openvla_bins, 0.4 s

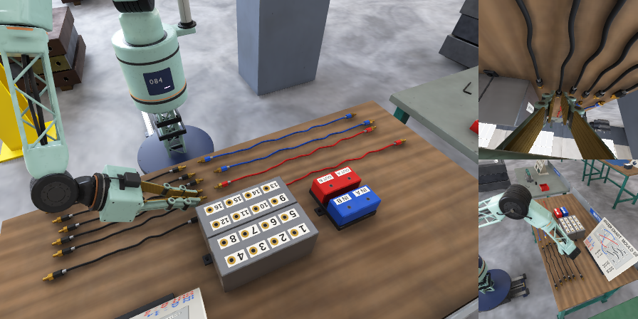R -145 114 822, 76 15 63, -40 -67 63, 16. Base. Camera 721, -3 -68 -73

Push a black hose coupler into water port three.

149 94 76 99 73 153 0 128 128 128
